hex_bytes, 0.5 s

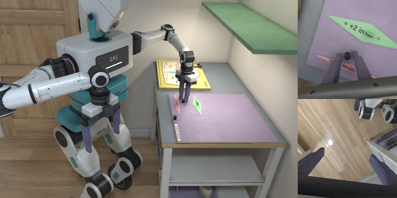R -151 629 769, 0 100 0, 62 0 79, 128. L 223 764 1316, 0 100 0, 56 0 -83, 33. Base. Camera 795, 1 51 86, 100 -3 0

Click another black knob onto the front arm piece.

80080080080080080000080380182A800800800FF4800800800
